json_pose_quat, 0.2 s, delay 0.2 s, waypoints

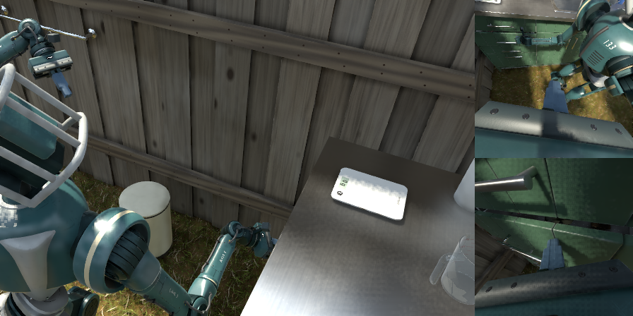R 531 -487 84, 47 -77 -43, -85 -52 0, 0. L 392 217 550, -27 -71 -64, -94 35 1, 0. Camera -350 -649 1169, 72 30 -63, 42 -91 5
{"right": {"position": [0.531, -0.487, 0.084], "rotation": [0.259, 0.738, -0.416, 0.465], "gripper": 0.000}, "left": {"position": [0.392, 0.217, 0.550], "rotation": [0.349, 0.518, -0.744, 0.237], "gripper": 0.000}}

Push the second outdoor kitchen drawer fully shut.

{"right": {"position": [0.531, -0.518, 0.083], "rotation": [0.275, 0.722, -0.421, 0.477]}, "left": {"position": [0.392, 0.216, 0.550], "rotation": [0.349, 0.519, -0.743, 0.239]}}
